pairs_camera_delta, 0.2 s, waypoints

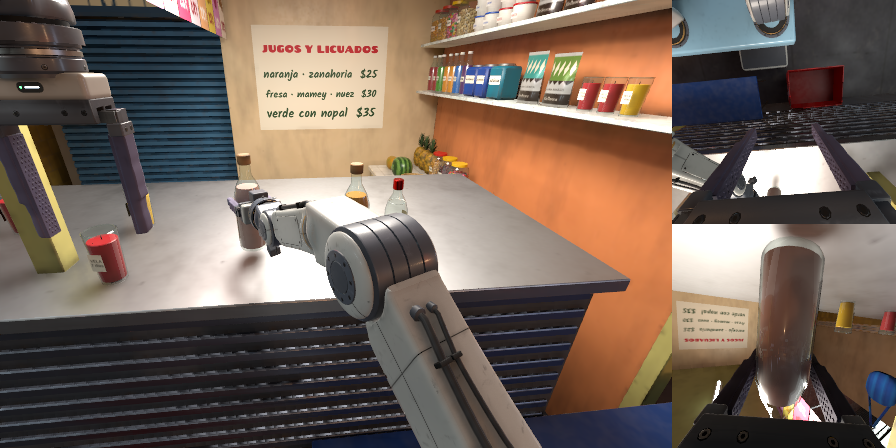R -217 -60 778, -49 -26 83, -87 21 -45, 62. L -246 -2 328, 0 91 42, -99 4 -9, 80. Camera 416, 0 -91 -42

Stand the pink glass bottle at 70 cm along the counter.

R: position x=+52 y=-1 z=-2 rotation rx=+0.0 ry=+3.2 rz=+1.5 grip=-10 | L: position x=+0 y=+0 z=-1
